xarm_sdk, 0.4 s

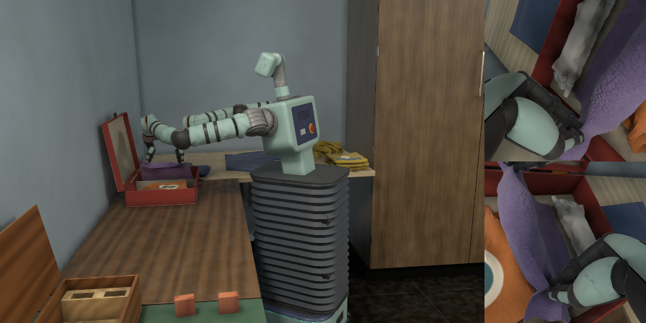R 504 225 145, -19 26 -95, 90 -35 -27, 0, tips 13 33 105, 18 41 105, 4 41 106. L 637 312 154, 10 38 -92, -47 83 30, 0, tips 12 -27 103, 17 -35 103, 4 -36 104. Base. Camera -837 1815 625, 51 -83 -23, -85 -52 -3
right.set_servo_cartesian([503.5, 225.0, 144.8, -164.0, -9.8, 66.1])
right.set_gripper_position(0)
right.move_thumb(12.9, 32.7, 105.3)
right.move_index(18.0, 41.3, 105.2)
right.move_middle(4.4, 41.3, 105.8)
left.set_servo_cartesian([636.6, 311.6, 153.8, 162.1, 15.1, -155.4])
left.set_gripper_position(0)
left.move_thumb(12.0, -27.4, 103.0)
left.move_index(17.3, -35.0, 102.8)
left.move_middle(4.0, -36.3, 104.0)
base.move(0.0, 0.0, 0.0)

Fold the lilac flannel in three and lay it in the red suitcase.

right.set_servo_cartesian([507.9, 218.9, 141.0, -165.3, -9.9, 65.9])
right.move_thumb(15.2, 56.5, 94.6)
right.move_index(16.1, 26.5, 98.2)
right.move_middle(4.6, 33.8, 101.3)
left.set_servo_cartesian([641.0, 305.5, 151.5, 164.4, 15.2, -155.7])
left.move_thumb(15.8, -51.2, 92.6)
left.move_index(14.6, -20.2, 93.6)
left.move_middle(4.3, -28.4, 99.2)
